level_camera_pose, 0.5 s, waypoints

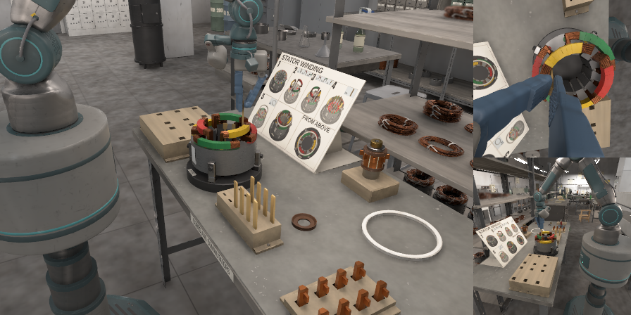R 16 354 983, -2 100 0, -100 -2 4, 3. Base. Camera 567, 0 46 89, 100 0 0
R504589496498600500400498504003 B500500500

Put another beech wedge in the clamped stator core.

R504598496498600500400498504000
